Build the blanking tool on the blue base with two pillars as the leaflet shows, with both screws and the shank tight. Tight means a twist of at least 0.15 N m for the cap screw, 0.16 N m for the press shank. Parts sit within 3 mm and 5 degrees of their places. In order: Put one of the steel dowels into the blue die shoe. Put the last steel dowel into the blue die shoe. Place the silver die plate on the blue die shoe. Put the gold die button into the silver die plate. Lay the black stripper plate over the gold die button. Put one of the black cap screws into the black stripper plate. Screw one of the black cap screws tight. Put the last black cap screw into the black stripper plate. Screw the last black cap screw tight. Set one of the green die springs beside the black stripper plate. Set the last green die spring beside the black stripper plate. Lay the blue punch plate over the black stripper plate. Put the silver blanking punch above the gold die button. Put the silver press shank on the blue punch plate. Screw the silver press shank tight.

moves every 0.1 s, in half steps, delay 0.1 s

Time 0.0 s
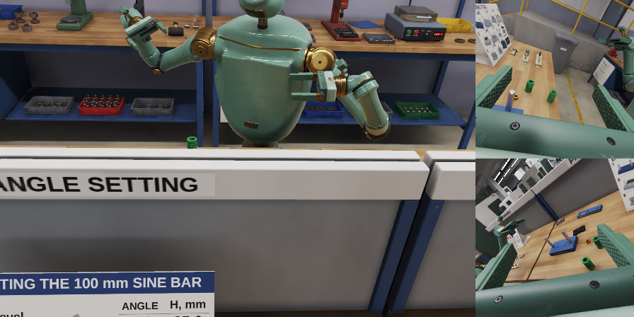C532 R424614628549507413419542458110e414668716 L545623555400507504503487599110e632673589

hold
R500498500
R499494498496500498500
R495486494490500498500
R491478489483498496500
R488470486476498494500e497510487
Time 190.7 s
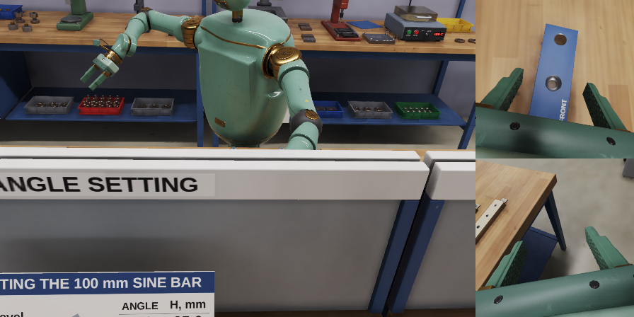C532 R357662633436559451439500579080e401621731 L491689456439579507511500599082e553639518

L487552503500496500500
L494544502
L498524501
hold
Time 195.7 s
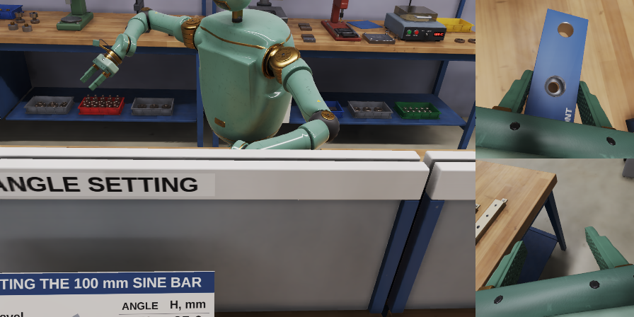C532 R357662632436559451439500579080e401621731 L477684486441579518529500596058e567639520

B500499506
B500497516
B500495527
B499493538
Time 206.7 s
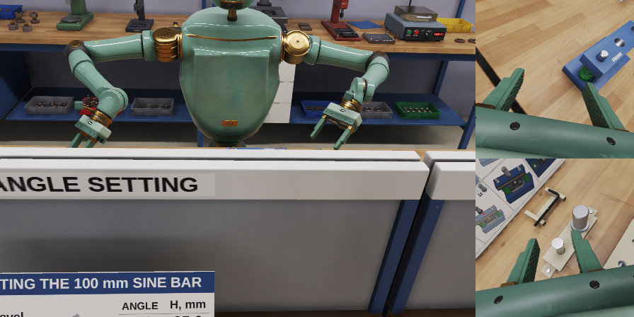C532 R376680530449564442425500566044e361626617 L576663538445560441427499568080e635627638

L510498499
L503500500
hold
hold
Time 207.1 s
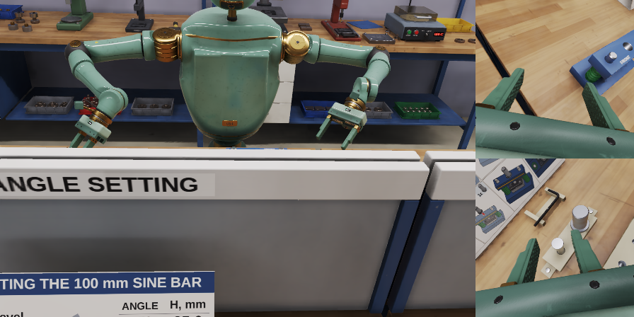C532 R376680530449564442425500566044e361626617 L579663538447559439425500566080e635626639

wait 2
L498500501
L499502498
hold
R500500500
hold
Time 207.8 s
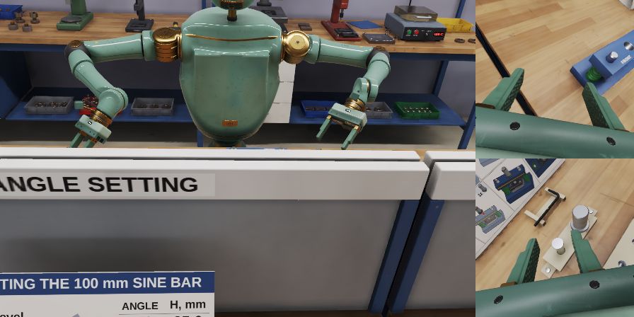C532 R376680530449564442425500566044e361626617 L579663538447559439425500566080e635627638

L500498503
R497508497
R492524491502500499500
R488532489
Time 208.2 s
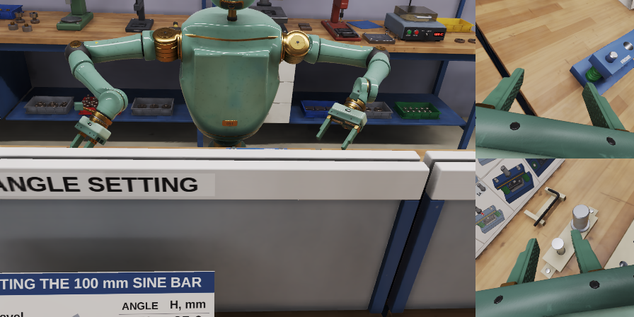C532 R375683529449565443425500566044e361627616 L579663538447559439425500566080e635626638

R489532491
R493524495
hold
hold
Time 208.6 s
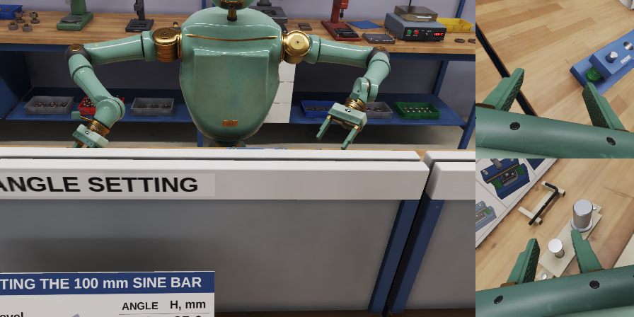C532 R374688528449565443425500566044e362628615 L579663538447559439425500566080e635626638

hold
R500498500500500500460
R500500500500500500460
R500500500500500500471
hold
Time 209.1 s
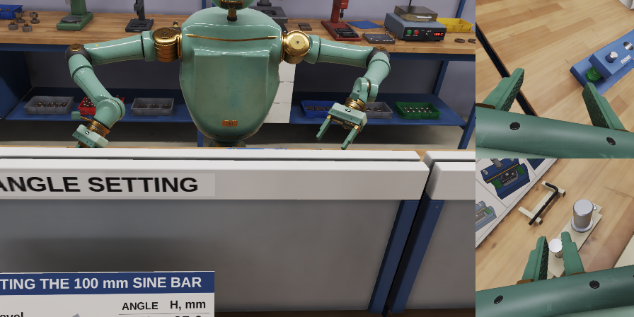C532 R374688528449565443425500566019e362628615 L579663538447559439425500566080e635626638

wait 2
R500480500
R503458500
R517438501500494500500
R535432504500488500500
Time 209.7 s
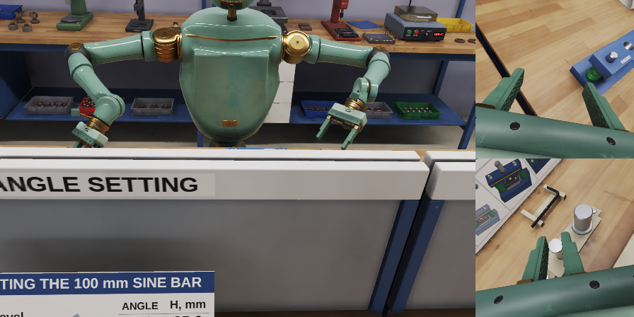C532 R374682528450565443425500566019e361626616 L579663538447559439425500566080e635626638

R565444505500478500500
R589462506498468501500
R600472507498464501500
R601474508500464500500
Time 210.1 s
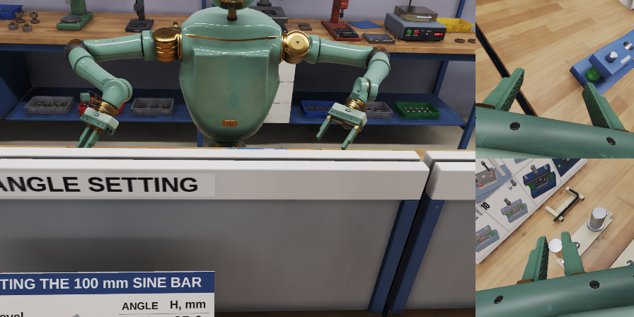C532 R390672529461564434413500550019e361625616 L579663538447559439425500566080e635626638

R600474507500464500500e504496480
R600472507499464498500e509494474
R603472510499464498500e511498470
R601474511500464500500e514500464
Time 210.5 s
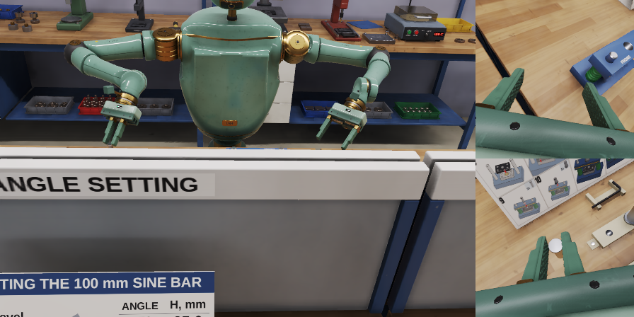C532 R412666530480564426403500526019e363625610 L579663538447559439425500566080e635626638

R603474510500464500500e519500458 L500498500
R603474510500464500500e519498455
R604474511500464500500
R604474511500466500500
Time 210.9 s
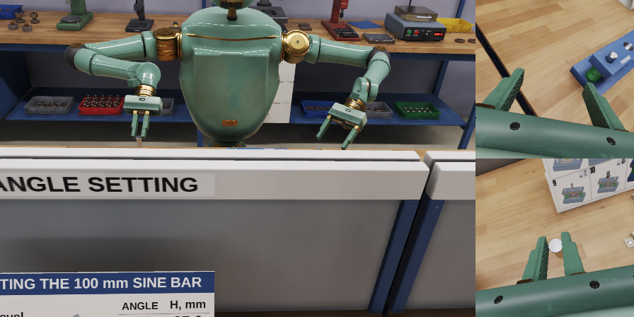C532 R434660532500564424400500499019e368624600 L579663538447559439425500566080e635626638

R608476513500466500500
R608480513500470500500
R610482514499474498500
R610486514499476498500e564492427
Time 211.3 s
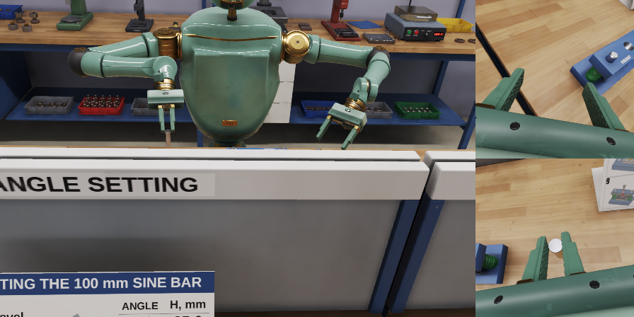C532 R457656535518565426403500476019e378624585 L579663538447559439425500566080e635626638

R610490514500480500500
R607492511500482500500
R608494513500482500500
R607494514499484498500
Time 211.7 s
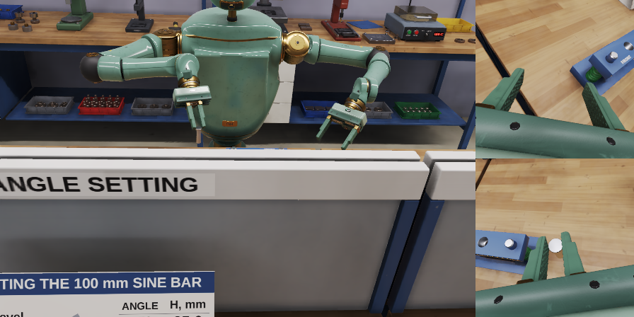C532 R481654537529565429408499462019e396622570 L579663538447559439425500566080e635627638

R605492516499484498500
R608494516499484498500
R607498514502484499500
R600504512502484499500
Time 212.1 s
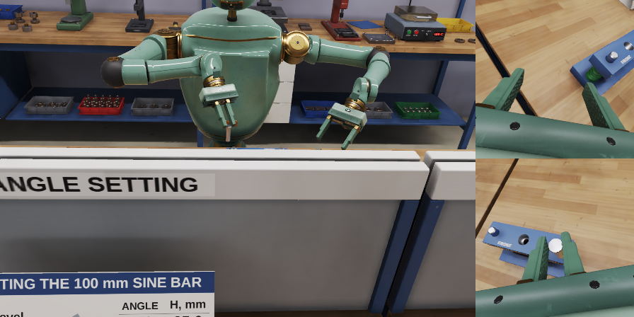C532 R505653541537564433413500451019e416621562 L579663538447559439425500566080e635627638

R573516509499488498500
R543528508499492498500
R517522504
hold
